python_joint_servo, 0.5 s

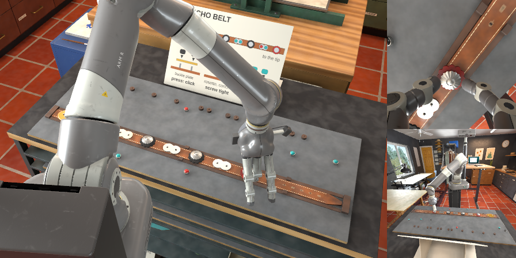R joints 2 54 -57 118 50 57 52, 372 -351 50, 0 0 -100, -97 -23 0, 33, tips 0 -29 176, 30 119 161, 0 27 178, -30 122 160. Torso joints 829. Base. Camera -344 -231 958, 69 5 -73, 7 -100 1
arm.servo_j([0.029, 0.946, -1.001, 2.056, 0.876, 0.990, 0.912])
arm.gripper.move(0.033)
arm.move_thumb(0.000, -0.029, 0.176)
arm.move_index(0.030, 0.119, 0.161)
arm.move_middle(0.000, 0.027, 0.178)
arm.move_ring(-0.030, 0.122, 0.160)
torso.move(0.829)
base.move(0.000, 0.000, 0.000)

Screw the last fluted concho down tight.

arm.servo_j([0.218, 0.779, -0.746, 2.052, 0.684, 0.771, 0.020])
arm.move_thumb(0.000, -0.030, 0.176)
arm.move_index(0.030, 0.124, 0.157)
arm.move_ring(-0.030, 0.123, 0.157)
